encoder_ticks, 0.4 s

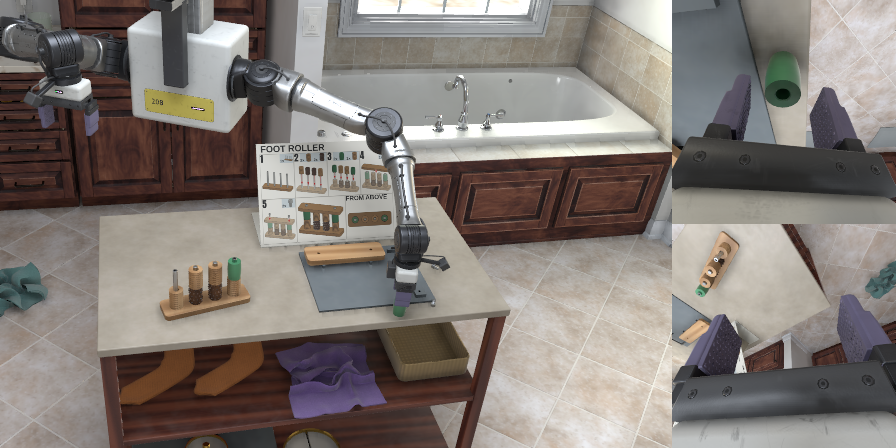R joints 115 12 -92 64 110 -104 53, 590 -49 510, 0 0 -100, 0 -100 0, 94. L joints 65 80 -97 63 102 -60 -100, 379 726 66, 0 0 -100, 98 18 0, 58. Torso joints 383. Base. Camera 1970 786 1281, -83 -13 -54, -21 97 9
3353,2187,1002,2771,3304,870,2655,94,2785,2961,942,2760,3211,1367,907,58,383,0,0,2048

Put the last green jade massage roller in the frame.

3353,2187,1002,2771,3304,871,2655,94,2763,2946,941,2741,3224,1387,897,27,383,0,0,2048
